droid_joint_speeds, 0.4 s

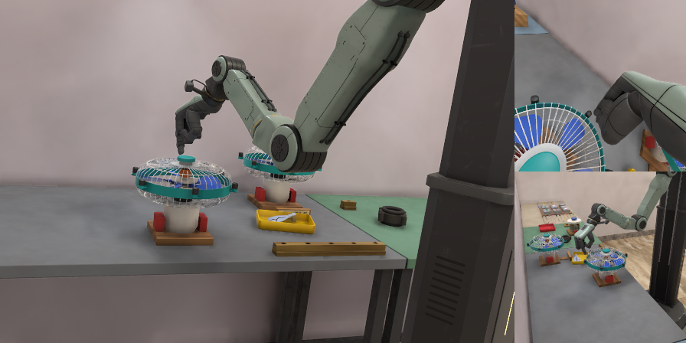R joints 15 28 92 5 -82 3, 733 -134 207, 3 10 -99, 96 -27 1, 0, tips 27 53 96, 23 59 149, 7 52 90, -14 48 80. Torso joints 721. Base. Camera -369 885 466, 62 -76 -20, -75 -65 12

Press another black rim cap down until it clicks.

[0.00, -0.16, 0.51, -0.44, -0.36, 0.58, 1.00, 0.000, 0.000, 0.000, 0.001, -0.002, -0.001, 0.000, 0.000, 0.000, 0.000, 0.000, 0.000, 0.001, 0.000, 0.000, 0.000]
